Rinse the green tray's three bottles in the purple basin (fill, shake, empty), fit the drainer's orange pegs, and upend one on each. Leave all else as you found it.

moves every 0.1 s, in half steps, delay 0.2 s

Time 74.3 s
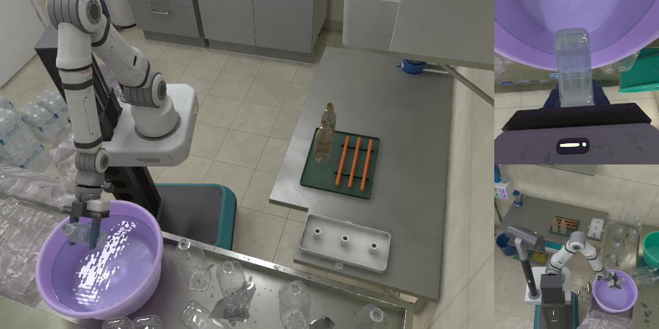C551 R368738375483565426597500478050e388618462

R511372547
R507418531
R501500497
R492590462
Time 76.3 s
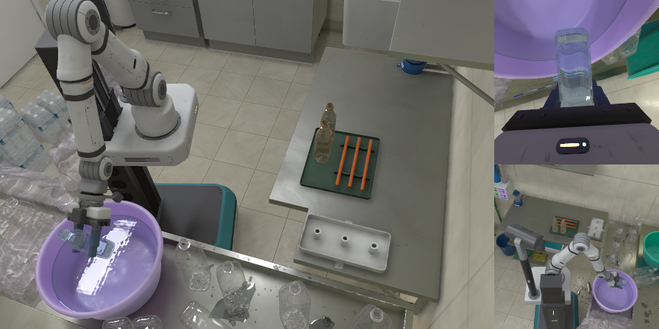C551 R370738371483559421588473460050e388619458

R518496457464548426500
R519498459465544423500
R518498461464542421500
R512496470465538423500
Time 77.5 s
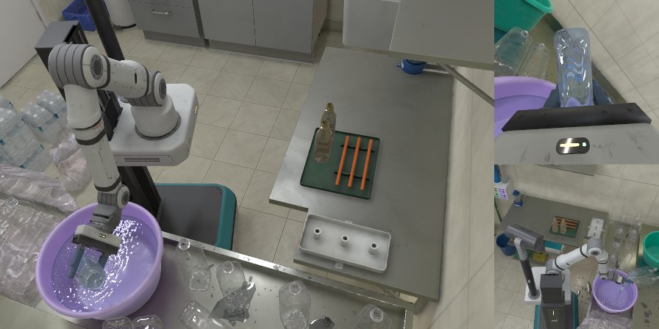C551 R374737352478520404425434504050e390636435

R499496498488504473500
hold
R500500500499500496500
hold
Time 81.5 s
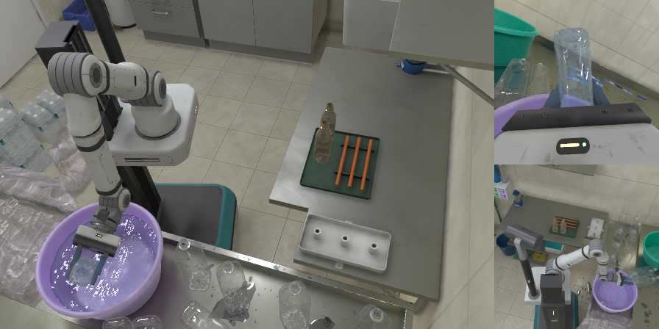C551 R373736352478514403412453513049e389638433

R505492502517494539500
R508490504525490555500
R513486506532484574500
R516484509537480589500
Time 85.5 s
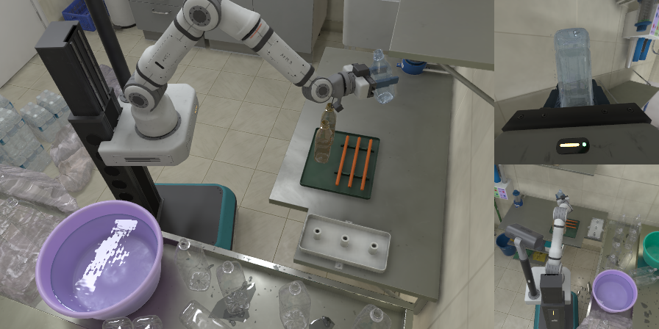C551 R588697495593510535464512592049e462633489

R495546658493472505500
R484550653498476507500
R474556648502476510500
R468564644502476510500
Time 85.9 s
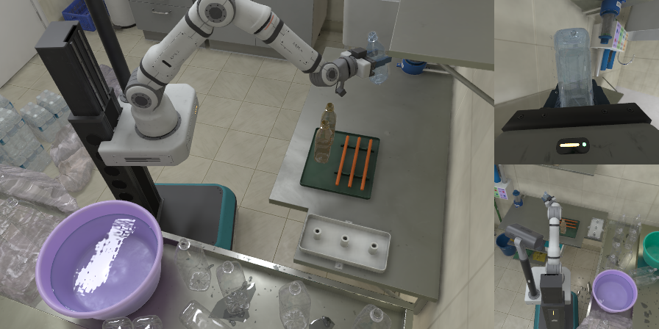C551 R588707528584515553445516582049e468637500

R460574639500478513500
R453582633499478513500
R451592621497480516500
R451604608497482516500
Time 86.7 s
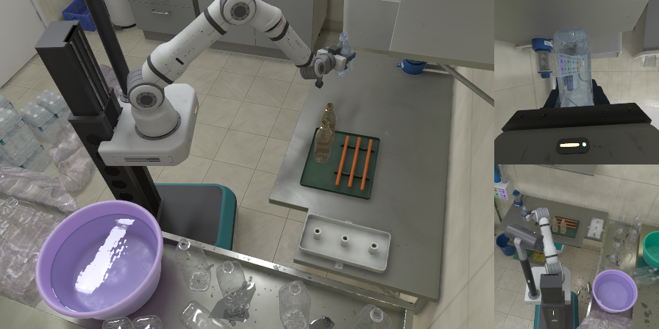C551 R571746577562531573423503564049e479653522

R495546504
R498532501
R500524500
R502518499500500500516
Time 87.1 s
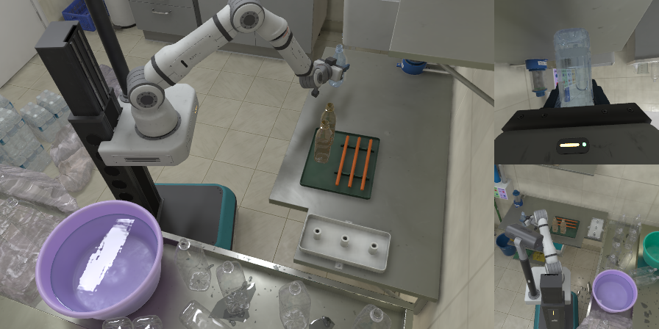C551 R569758579559534573422500563049e483660524

R499510498
R499504498
hold
hold
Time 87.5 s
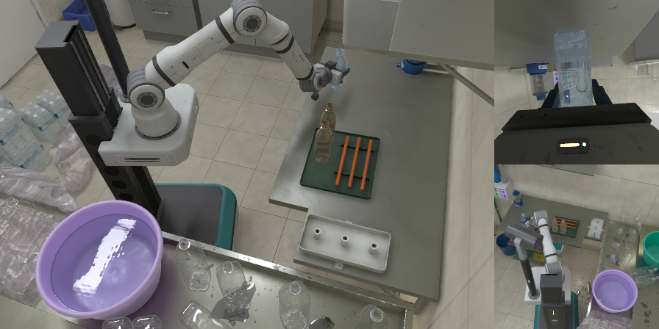C551 R569761579559534573422500563059e484662524

hold
R500498500
hold
hold
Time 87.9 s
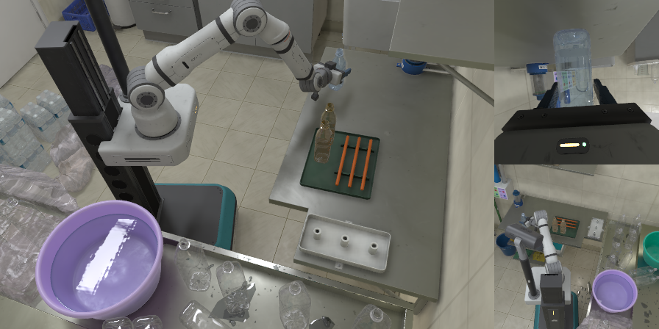C551 R569761579559534573422500563065e484662524

R495488493
R488474485
R478454474
R470440466
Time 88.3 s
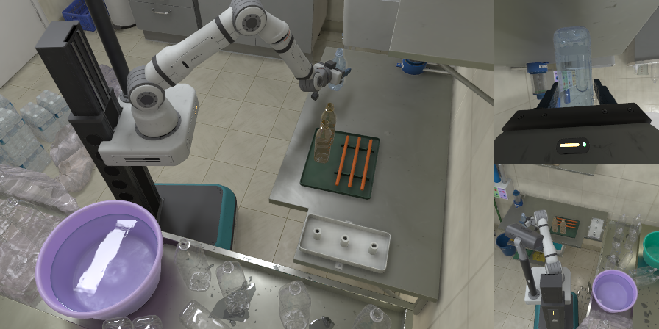C551 R568758578559534573422500563065e483660523

R468430461
R468424459
R469416456
R469408452
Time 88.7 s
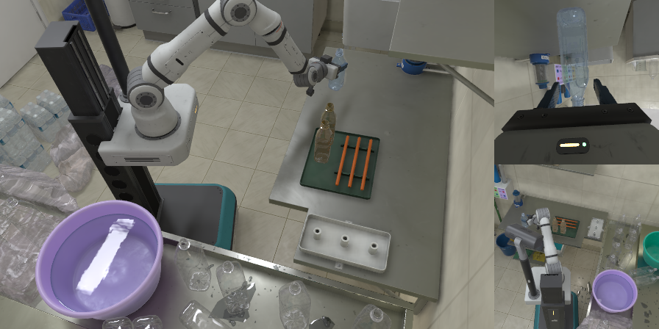C551 R562744570559534573422500563065e475646517

R471406434
R469412416
R468428397500496496500
R471444387499494492500
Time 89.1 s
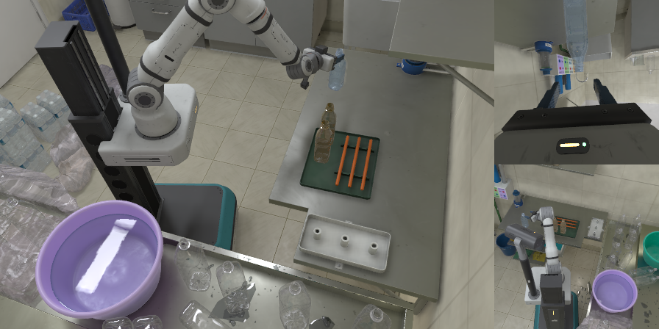C551 R555725556559534573422500563065e462632508

R472462378498488490500
R470476374498482490500
R472490372499478492500
R474502373498476494500
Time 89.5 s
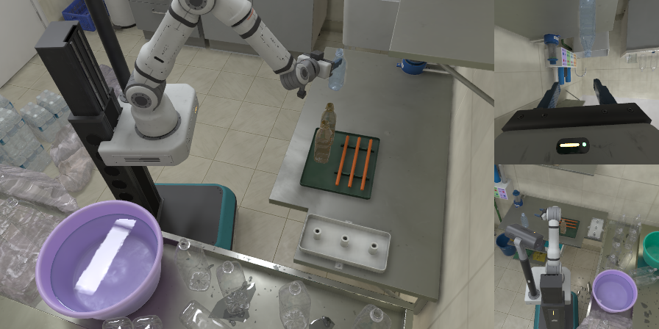C551 R549715531555531577418506556065e455627494

R474514373497472497500
R472524372496470500500
R474534373494472502500
R475544377493474505500
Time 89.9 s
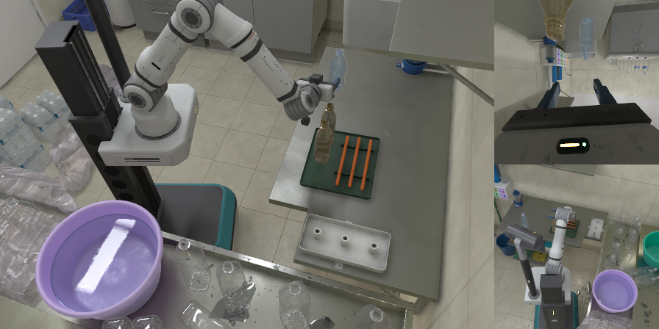C551 R543717504540532586408509539065e458633478

R477556381496482506500
R482566387498492507500
R487574409501502508500
R493574434505506509500
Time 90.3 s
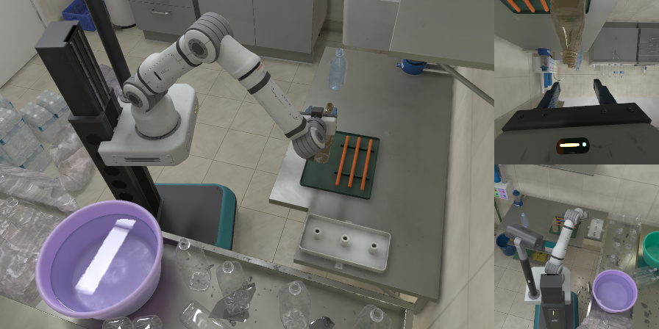C551 R538728478527535589404507527065e463645462

R497560463505506507500
R498540484502504506500
R499518496
hold
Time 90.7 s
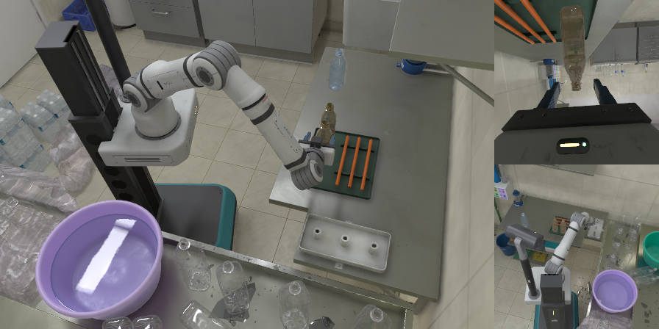C551 R537741468528534590405501530065e466654454

R501500502500500500500
R501500502
R501502502500500500496
R503508507
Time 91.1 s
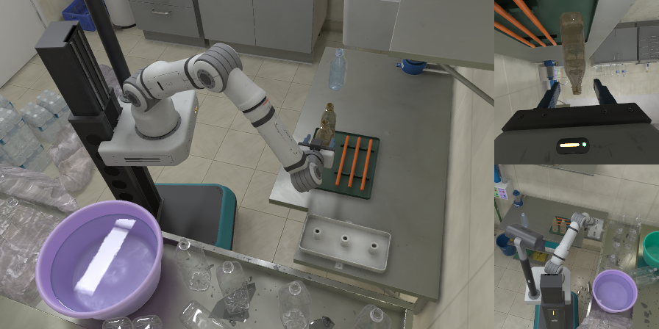C551 R537742469528534589405500530065e467655454

R504514518
R510526528
R514538537500502500500
R516544543
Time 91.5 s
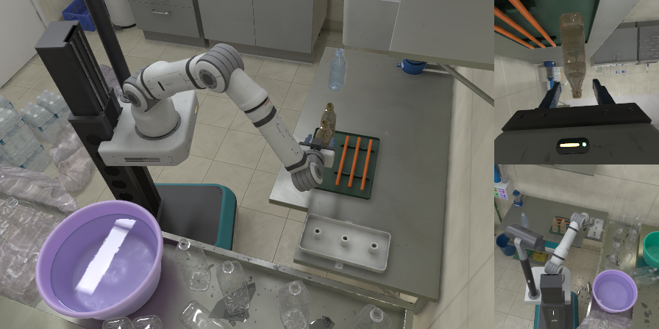C551 R538745472529534589405500530061e468656455

R514542544
R513542542
R513542540500502500500
R512532532
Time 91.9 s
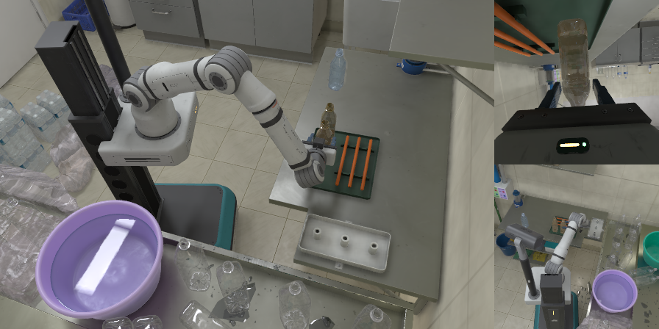C551 R541754481529534589405500531061e474661458

R508520522500500500496
R504508511500500500500
hold
R498500501500500500496
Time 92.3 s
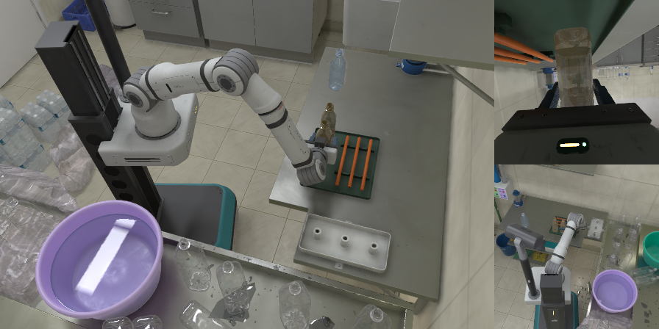C551 R543759486529534589405500531061e476664460

R499500498
R499500498500500500496
hold
R500500500500500500496
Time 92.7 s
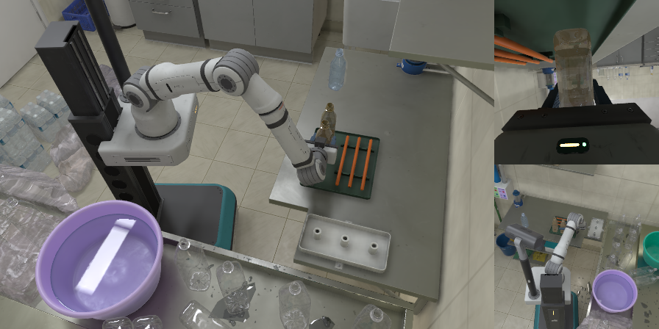C551 R543760486530534589405500532052e477664460

hold
R500500500500500500496
hold
hold
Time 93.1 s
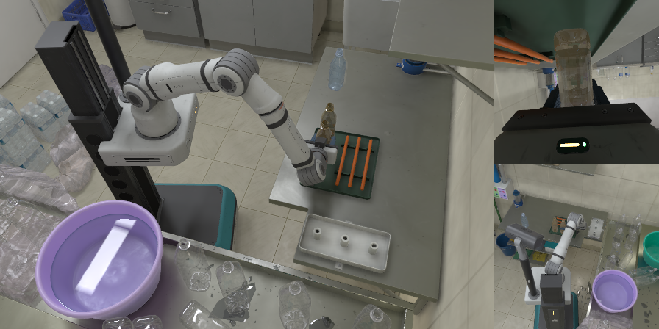C551 R543760486530534589405500532050e477664460

R500484500
R499466498
R494440489
R489420476
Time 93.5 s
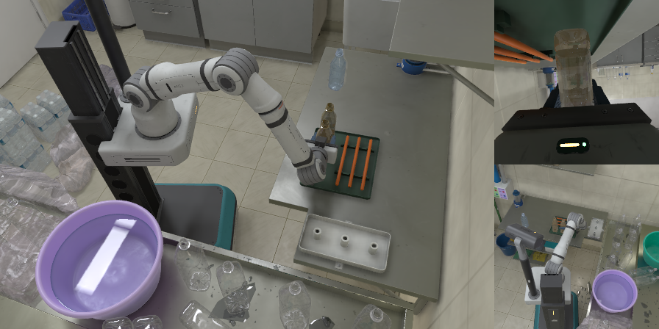C551 R543758486530534589405500532050e476663460

R477406455
R465402434
R454406417499506498500
R448414411499518498500
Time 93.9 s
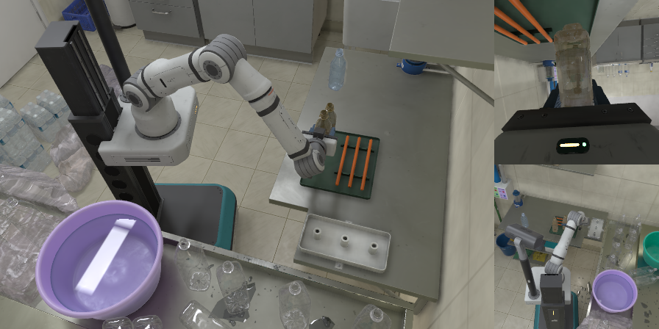C551 R538738477530534589405500532050e466650459

R444424406496540495500
R440434403492560495500
R433444401488570496500
R429452401485574499500
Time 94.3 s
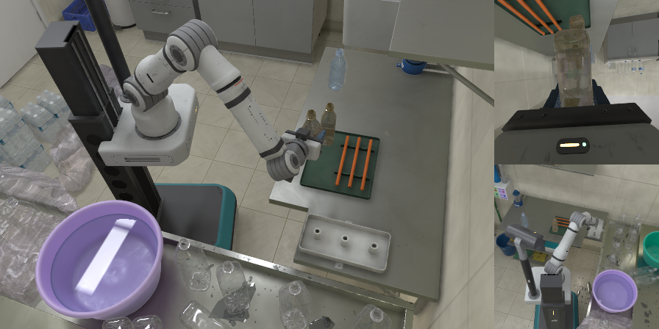C551 R527721457554536576418504557050e447634457

R425462402481576501500
R420468406480576503500
R413472409481576507500
R406476409481576511500
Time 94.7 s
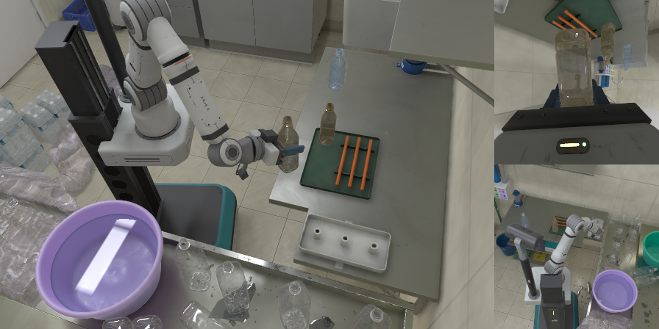C551 R513713438582542538453512588050e429622464

R396480411482576515500
R389482413485574516500
R381486416488574519500
R374490421493576522500
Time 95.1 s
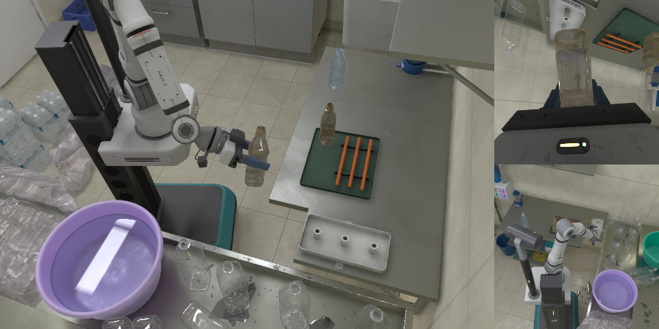C551 R492708419585550484504523597050e411612481

R368494427499576522500
R364496433506574521500
R362498438514572520500
R363502448520570518500
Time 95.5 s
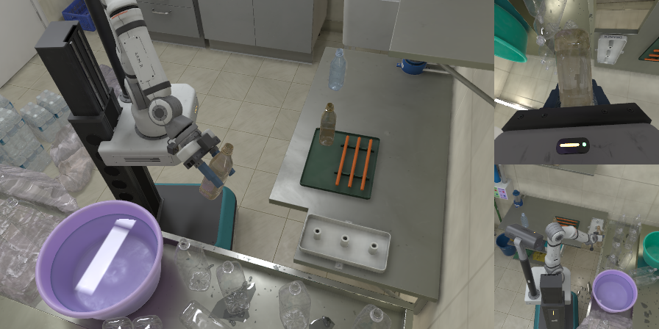C551 R460707402551562440554530578050e399608499

R376502459522562513500
R392504468524552508500
R398504472526550505500
R383510473532556501500
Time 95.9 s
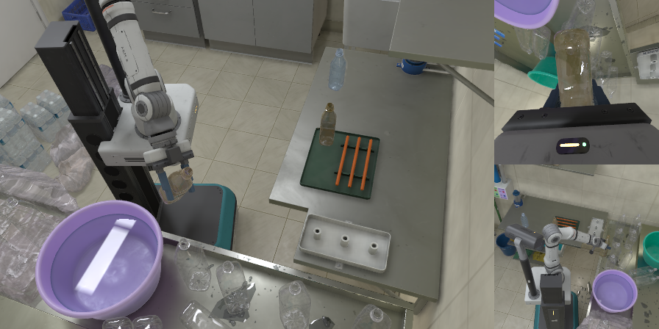C551 R437708394519573435579528554050e398608502

R369512474538562499500
R364518478540562494500
R365522480540560487500
R369534481539556483500
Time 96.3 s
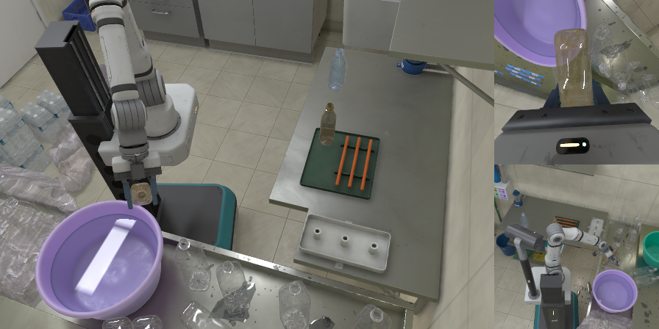C551 R408711389494590456597515519050e399609493

R380548481536550482500
R402574479533540486500
R423596477527526488500
R447612477522514492500
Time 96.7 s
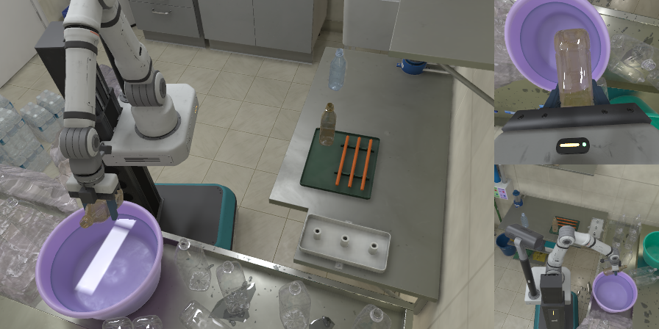C551 R383721386495599484599502485050e394613474

R464618479519506495500
R478622481518502496500
R480622480516500496500
R480622480516500496500
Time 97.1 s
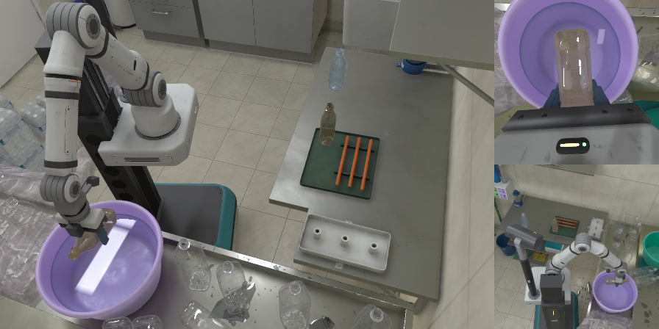C551 R374746382500600500598500478050e387624450

R480618482514500497500
R484608485512500498500
R488594490508500499500
R493582494504500500500
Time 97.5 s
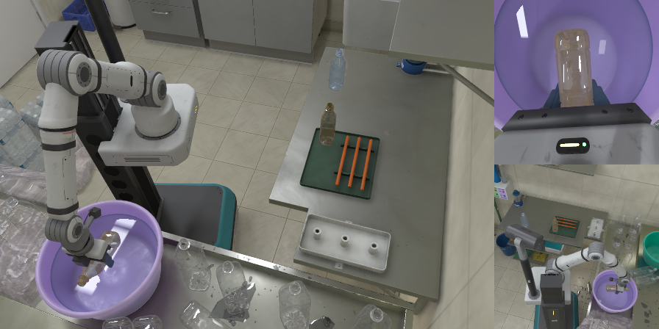C551 R370771378503599511598500478050e381641431

R497572497502500499500
R499556498
R500540500
R501522502
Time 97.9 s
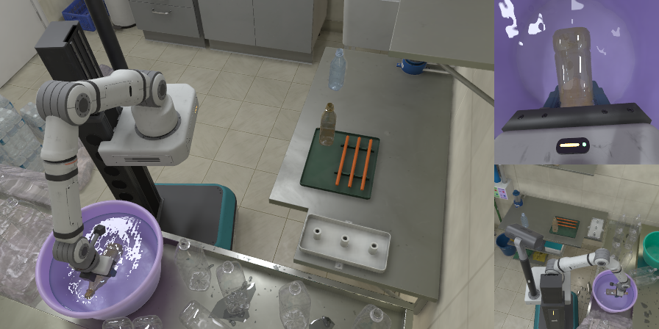C551 R369786377503599514598500478050e379652423

hold
hold
hold
hold
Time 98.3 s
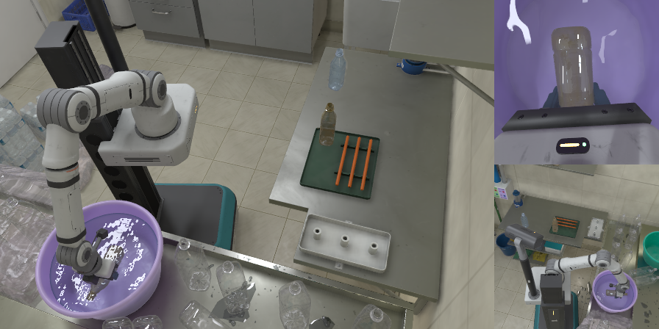C551 R369789377503599513598500478050e379654421

R501488497493500503500
R500474494481500505500
R498450490465500509500
R497428486451500512500
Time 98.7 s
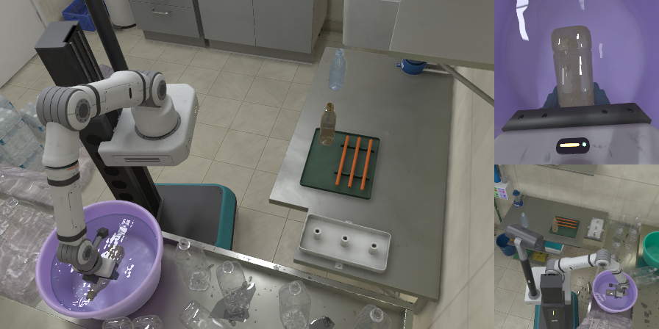C551 R369786377501600507598500478050e379650424

R496408484441500513500
R497396486437500513500
R498386490437500515500
R499380496441500513500
